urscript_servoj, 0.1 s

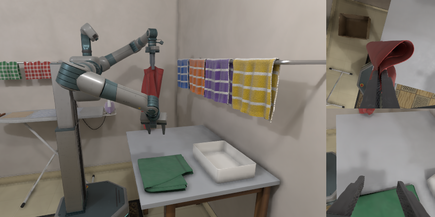R joints 60 97 -83 107 133 -52 -84, 429 -484 1000, 24 63 -74, 94 -35 0, 69. L joints 117 24 -85 99 117 -102 102, 526 72 1324, 0 2 -100, 39 -92 -2, 5. Torso joints 798. Base. Camera 199 -1506 1392, 25 94 -24, 97 -25 0
servoj([1.0388, 1.6900, -1.4545, 1.8590, 2.3235, -0.9049, -1.4663]) # right
rq_move(118) # right
servoj([2.0430, 0.4227, -1.4845, 1.7299, 2.0433, -1.7814, 1.7762]) # left
rq_move(244) # left
set_torso([0.798])
set_base([0.000, 0.000, 0.0000])

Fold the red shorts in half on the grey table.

servoj([1.0388, 1.6894, -1.4547, 1.8573, 2.3243, -0.9058, -1.4674]) # right
servoj([2.0541, 0.4422, -1.4782, 1.7278, 2.0549, -1.7918, 1.7849]) # left
rq_move(255) # left
set_base([0.000, 0.000, 0.0002])
